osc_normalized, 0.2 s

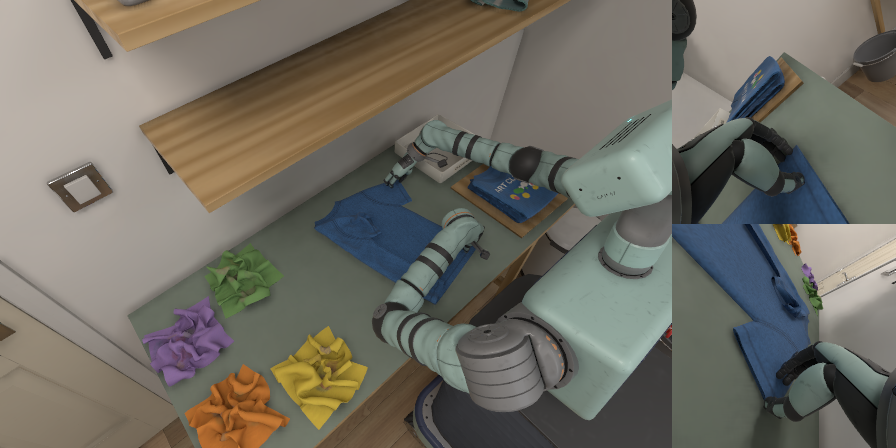R 673 -156 794, 26 1 -97, 11 99 4, 26, tips 12 20 104, 17 58 105, 3 59 105. L 352 -138 793, 0 0 -100, -20 98 0, 26, tips 13 -20 105, 18 -58 106, 3 -58 105. Base. Camera 53 510 1720, 52 -34 -78, -62 -78 -7

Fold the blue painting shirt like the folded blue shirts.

[-0.004, -0.001, -0.004, 0.000, 0.000, 0.000, 0.59, 0.006, 0.061, -0.014, -0.004, -0.034, -0.004, 0.000, -0.018, -0.007, 0.000, 0.000, 0.000, 0.000, 0.000, 0.000, 0.36, 0.000, 0.000, 0.000, 0.000, 0.000, 0.000, 0.000, 0.000, 0.000, 0.000, 0.000, 0.000]
